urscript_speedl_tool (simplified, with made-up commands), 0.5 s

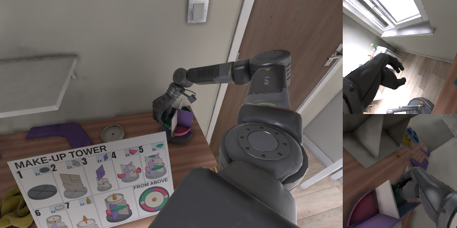R -38 548 500, -2 100 2, -89 -1 -45, 0, tips 15 43 123, 25 55 126, 7 56 127, -10 42 58, -22 41 52. L -626 223 -93, 9 99 -9, 34 5 94, 21, tips 15 -29 125, 24 -65 125, 6 -65 125, -10 -40 66, -21 -39 59. Base. Head -52 45. Camera 675, 0 71 70, 100 -1 0

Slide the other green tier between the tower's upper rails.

right: speedl(in_tool([0.002, -0.009, 0.001, 0.00, 0.00, 0.00]), a=5)
right: rq_move(255)
right: set_thumb([0.000, 0.000, 0.000])
right: set_index([-0.001, 0.002, -0.001])
right: set_middle([0.000, 0.000, 0.000])
right: set_ring([0.000, 0.000, 0.002])
right: set_little([0.000, 0.000, 0.000])
left: speedl(in_tool([0.001, 0.000, 0.000, 0.00, 0.00, 0.00]), a=5)
left: rq_move(198)
left: set_thumb([0.000, 0.000, 0.000])
left: set_index([0.000, 0.000, 0.000])
left: set_middle([0.000, 0.000, 0.000])
left: set_ring([0.000, 0.000, 0.000])
left: set_little([0.000, 0.000, 0.000])
set_base([0.000, 0.000, 0.000])
set_head([0.00, 0.00])
